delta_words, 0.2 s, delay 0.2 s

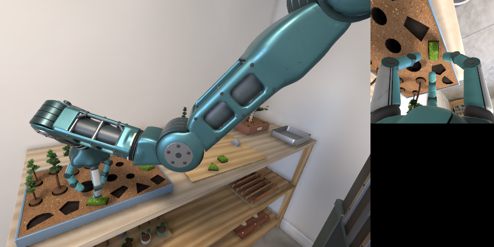R -227 388 410, 0 100 0, -37 0 -93, 52, tips 0 -35 152, 29 17 152, -29 17 152. Base. Camera 477, 4 37 93, 99 -10 0

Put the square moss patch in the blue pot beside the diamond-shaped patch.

R right 62 up 5 away 51 ccw 1 open 6t500499500i503501500m497502500 B500500500
